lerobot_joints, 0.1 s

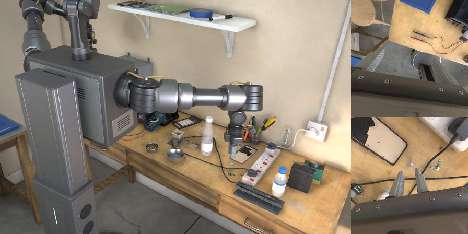R joints 84 52 -112 86 -63 -1 -6, 510 -443 64, 0 0 -100, -76 -64 0, 25. L joints -39 137 29 110 -59 25 144, 479 414 320, 0 0 -100, 0 -100 0, 110. Torso joints 766. Base. Camera -728 -837 950, 76 44 -48, 51 -86 3
{"right_j1.pos": 84.2, "right_j2.pos": 51.7, "right_j3.pos": -111.9, "right_j4.pos": 85.7, "right_j5.pos": -63.5, "right_j6.pos": -1.3, "right_j7.pos": -5.8, "right_grip.pos": 23, "left_j1.pos": -39.5, "left_j2.pos": 136.5, "left_j3.pos": 29.1, "left_j4.pos": 110.0, "left_j5.pos": -58.6, "left_j6.pos": 25.1, "left_j7.pos": 144.5, "left_grip.pos": 100, "t1.pos": 766.5, "forward.pos": 0.0, "left.pos": 0.0, "turn_left.pos": 0.0}

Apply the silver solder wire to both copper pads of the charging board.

{"right_j1.pos": 83.8, "right_j2.pos": 51.6, "right_j3.pos": -112.0, "right_j4.pos": 85.4, "right_j5.pos": -63.0, "right_j6.pos": -1.6, "right_j7.pos": -6.1, "right_grip.pos": 23, "left_j1.pos": -39.5, "left_j2.pos": 136.5, "left_j3.pos": 29.1, "left_j4.pos": 109.9, "left_j5.pos": -58.6, "left_j6.pos": 25.2, "left_j7.pos": 144.4, "left_grip.pos": 100, "t1.pos": 766.4, "forward.pos": 0.0, "left.pos": 0.0, "turn_left.pos": 0.0}
